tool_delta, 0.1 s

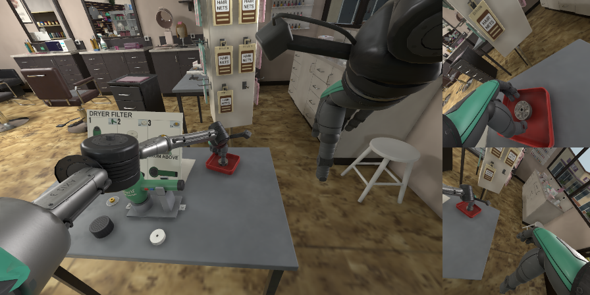R 158 187 239, 0 100 0, 37 0 93, 96, tips 15 -12 123, 21 106 124, 4 106 125, -13 107 122, -28 104 102. L -20 508 614, -1 100 0, 10 0 -100, 52, tips 15 -13 124, 24 -80 125, 6 -80 125, -10 -41 61, -22 -40 55. Base. Camera 542, -3 59 81, 100 5 0

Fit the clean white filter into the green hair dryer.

R500500500 L500504475500500499501t500501500i500500500m500500500r500500502l500501504 B500500500
